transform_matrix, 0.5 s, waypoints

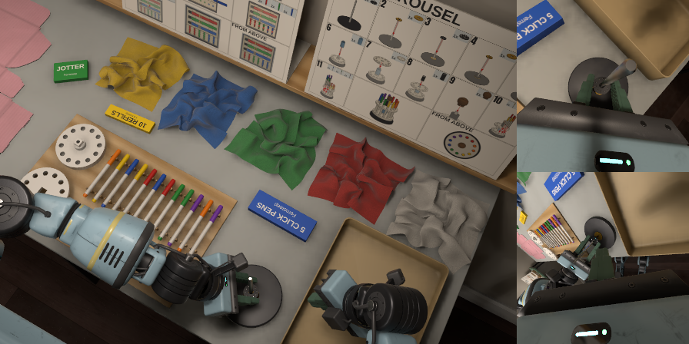R 626 -159 171, -10 51 -86, -10 -86 -50, 0. L 584 -39 59, 42 -44 -79, -72 -69 0, 31. Base. Camera 406 -198 1163, 33 26 -91, 62 -79 0
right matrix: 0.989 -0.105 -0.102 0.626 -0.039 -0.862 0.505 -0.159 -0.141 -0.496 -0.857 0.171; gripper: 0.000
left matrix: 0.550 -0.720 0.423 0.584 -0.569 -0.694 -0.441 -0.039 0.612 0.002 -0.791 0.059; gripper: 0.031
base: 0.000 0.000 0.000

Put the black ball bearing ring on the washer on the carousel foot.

right matrix: 0.989 -0.106 -0.104 0.626 -0.039 -0.862 0.506 -0.159 -0.144 -0.496 -0.856 0.169
left matrix: 0.551 -0.719 0.423 0.583 -0.569 -0.695 -0.441 -0.040 0.611 0.002 -0.792 0.039; gripper: 0.021
